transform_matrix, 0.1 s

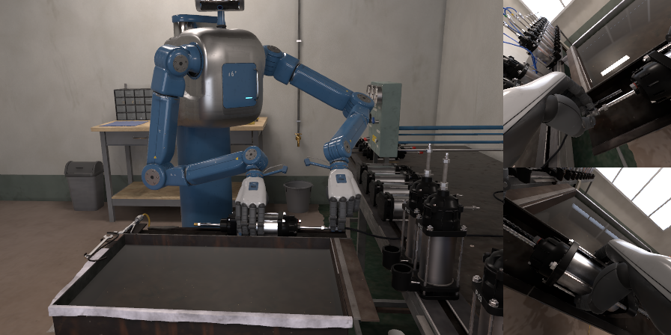R 488 -170 175, 4 0 -100, 68 -73 3, 62, tips 21 23 176, 30 105 178, 6 107 178, -18 108 173, -39 122 155. L 684 19 206, 1 2 -100, -74 67 1, 11, tips 20 -49 176, 33 -82 177, 9 -81 178, -15 -60 80, -31 -59 73. Camera 1547 -1061 749, -75 61 -24, 63 77 -2
right matrix: 0.730 0.683 0.038 0.488 0.683 -0.730 -0.004 -0.170 0.025 0.029 -0.999 0.175; gripper: 0.062; thumb: 0.021 0.023 0.176; index: 0.030 0.105 0.178; middle: 0.006 0.107 0.178; ring: -0.018 0.108 0.173; little: -0.039 0.122 0.155
left matrix: -0.670 -0.742 0.006 0.684 -0.742 0.670 0.016 0.019 -0.016 0.007 -1.000 0.206; gripper: 0.011; thumb: 0.020 -0.049 0.176; index: 0.033 -0.082 0.177; middle: 0.009 -0.081 0.178; ring: -0.015 -0.060 0.080; little: -0.031 -0.059 0.073

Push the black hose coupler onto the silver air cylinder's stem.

right matrix: 0.730 0.682 0.042 0.490 0.683 -0.730 -0.007 -0.169 0.026 0.034 -0.999 0.175; gripper: 0.047; thumb: 0.024 0.051 0.171; index: 0.029 0.088 0.175; middle: 0.006 0.095 0.176; ring: -0.018 0.103 0.172
left matrix: -0.669 -0.743 0.008 0.684 -0.743 0.669 0.018 0.018 -0.019 0.007 -1.000 0.206; gripper: 0.000; thumb: 0.025 -0.078 0.165; index: 0.031 -0.069 0.173; middle: 0.008 -0.069 0.172; ring: -0.015 -0.061 0.080; little: -0.030 -0.059 0.073
